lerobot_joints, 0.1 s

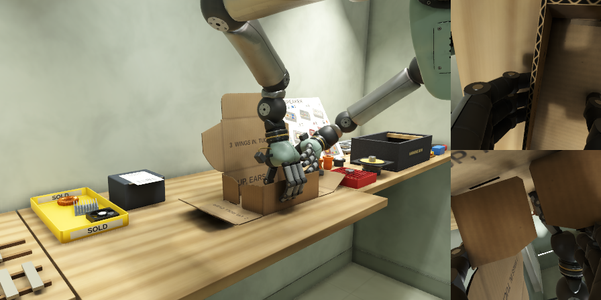R joints 68 43 -110 69 -3 59 -23, 560 -115 79, -7 95 -29, -96 1 27, 118, tips 0 -68 145, 23 71 145, 0 67 147, -23 67 147. L joints 90 6 -119 84 -63 19 -10, 446 15 36, -28 -1 -96, 96 3 -28, 60, tips 0 81 142, 23 4 139, 0 4 139, -23 4 139. Torso joints 771. Base. Camera -105 673 321, 76 -62 -19, -63 -78 0
{"right_j1.pos": 68.1, "right_j2.pos": 42.9, "right_j3.pos": -110.0, "right_j4.pos": 68.8, "right_j5.pos": -3.4, "right_j6.pos": 59.4, "right_j7.pos": -22.6, "right_grip.pos": 93, "right_thumb_x.pos": 0.0, "right_thumb_y.pos": -68.4, "right_thumb_z.pos": 145.4, "right_index_x.pos": 23.0, "right_index_y.pos": 71.4, "right_index_z.pos": 145.3, "right_middle_x.pos": 0.0, "right_middle_y.pos": 67.0, "right_middle_z.pos": 146.5, "right_ring_x.pos": -23.0, "right_ring_y.pos": 67.3, "right_ring_z.pos": 146.8, "left_j1.pos": 90.3, "left_j2.pos": 6.0, "left_j3.pos": -119.5, "left_j4.pos": 83.6, "left_j5.pos": -63.4, "left_j6.pos": 19.3, "left_j7.pos": -10.4, "left_grip.pos": 47, "left_thumb_x.pos": 0.0, "left_thumb_y.pos": 81.2, "left_thumb_z.pos": 141.9, "left_index_x.pos": 23.0, "left_index_y.pos": 4.1, "left_index_z.pos": 138.6, "left_middle_x.pos": 0.0, "left_middle_y.pos": 3.7, "left_middle_z.pos": 138.6, "left_ring_x.pos": -23.0, "left_ring_y.pos": 3.5, "left_ring_z.pos": 139.4, "t1.pos": 770.6, "forward.pos": 0.0, "left.pos": 0.0, "turn_left.pos": 0.0}

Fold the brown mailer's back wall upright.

{"right_j1.pos": 67.3, "right_j2.pos": 43.0, "right_j3.pos": -110.2, "right_j4.pos": 68.8, "right_j5.pos": -2.5, "right_j6.pos": 59.0, "right_j7.pos": -24.1, "right_grip.pos": 91, "right_thumb_x.pos": 0.0, "right_thumb_y.pos": -64.6, "right_thumb_z.pos": 146.7, "right_index_x.pos": 23.0, "right_index_y.pos": 61.4, "right_index_z.pos": 148.3, "right_middle_x.pos": 0.0, "right_middle_y.pos": 67.1, "right_middle_z.pos": 146.4, "right_ring_x.pos": -23.0, "right_ring_y.pos": 68.0, "right_ring_z.pos": 146.8, "left_j1.pos": 89.5, "left_j2.pos": 4.3, "left_j3.pos": -120.6, "left_j4.pos": 78.6, "left_j5.pos": -65.1, "left_j6.pos": 25.9, "left_j7.pos": -14.3, "left_grip.pos": 48, "left_thumb_x.pos": 0.0, "left_thumb_y.pos": 82.0, "left_thumb_z.pos": 141.9, "left_index_x.pos": 23.0, "left_index_y.pos": 3.1, "left_index_z.pos": 138.6, "left_middle_x.pos": 0.0, "left_middle_y.pos": 2.7, "left_middle_z.pos": 138.6, "left_ring_x.pos": -23.0, "left_ring_y.pos": 2.5, "left_ring_z.pos": 139.4, "t1.pos": 768.9, "forward.pos": -0.2, "left.pos": 0.1, "turn_left.pos": 0.0}
